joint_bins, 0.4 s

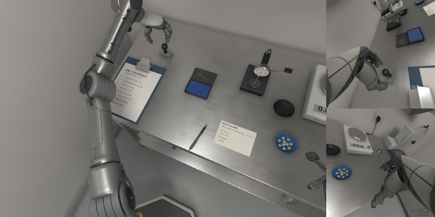R joints 102 26 -69 70 -112 84 -114, 686 103 170, 0 0 -100, 100 0 0, 104, tips 9 -10 133, 25 112 135, 7 113 135, -11 113 131. L joints 6 90 21 52 102 -87 -50, 411 855 115, 0 0 -100, -97 26 0, 58, tips 13 -14 134, 25 -88 135, 6 -88 135, -11 -88 131. Torso joints 647. Camera 292 185 844, 2 42 -91, 93 -34 -13

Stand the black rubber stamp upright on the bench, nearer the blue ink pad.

128 128 128 128 128 128 128 255 128 128 128 128 128 128 128 128 128 128 128 128 138 127 120 126 125 128 129 132 129 125 128 128 130 128 128 130 128 128 130 128 128
